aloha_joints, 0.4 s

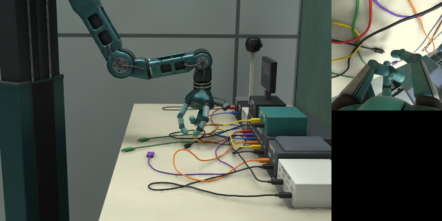R joints -27 22 79 6 -98 116, 457 121 52, 1 -55 -84, 3 -84 55, 30, tips 0 29 106, 17 10 152, -17 10 152. Torso joints 790. Base. Camera 1084 -1244 480, -46 86 -23, 88 47 1
[-0.463, 0.377, 1.382, 0.112, -1.714, 2.026, 0.20, 0.000, 0.029, 0.106, 0.017, 0.010, 0.152, -0.017, 0.010, 0.152, 0.790, 0.000, 0.000, 0.000]

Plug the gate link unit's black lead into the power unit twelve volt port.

[-0.481, 0.375, 1.365, 0.117, -1.665, 2.152, 0.20, 0.000, 0.029, 0.106, 0.017, 0.010, 0.152, -0.018, 0.010, 0.152, 0.790, 0.000, 0.000, 0.000]
